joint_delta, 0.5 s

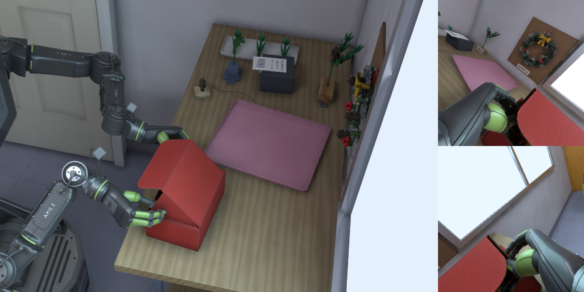R joints 43 36 -35 118 -5 -88 130, 601 -244 932, 88 29 -37, 32 -95 1, 5, tips 15 39 124, 24 60 125, 7 59 126, -10 43 56, -22 42 51. L joints 78 15 -79 92 9 -72 153, 645 -53 929, 65 -67 -36, -72 -70 0, 5, tips 15 -36 124, 24 -58 125, 6 -55 126, -10 -43 56, -22 -42 51. Torso joints 255. Base. Camera 771 -1142 2051, -3 71 -70, 100 8 5

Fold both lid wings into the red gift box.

R491543512576553465479548t500470501i499531499m500527499r500499504l500499503 L489488511498489480496495t499492498i499504499m500508496r500500500l500500500 B500500500
